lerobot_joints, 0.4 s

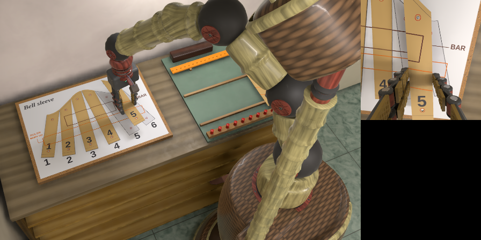R joints -16 19 30 86 0 45 23, 599 161 87, 0 0 -100, -13 -99 0, 42. Torso joints 31. Base. Camera -182 636 1291, 42 -39 -82, -66 -75 3
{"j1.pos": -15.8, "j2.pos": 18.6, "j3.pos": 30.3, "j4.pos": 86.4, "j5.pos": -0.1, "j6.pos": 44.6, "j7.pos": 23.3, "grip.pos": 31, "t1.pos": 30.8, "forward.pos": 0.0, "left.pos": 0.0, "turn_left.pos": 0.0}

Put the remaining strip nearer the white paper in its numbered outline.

{"j1.pos": -17.3, "j2.pos": 22.4, "j3.pos": 30.6, "j4.pos": 83.5, "j5.pos": 0.1, "j6.pos": 43.1, "j7.pos": 23.8, "grip.pos": 31, "t1.pos": 30.8, "forward.pos": 0.1, "left.pos": 0.1, "turn_left.pos": 0.0}
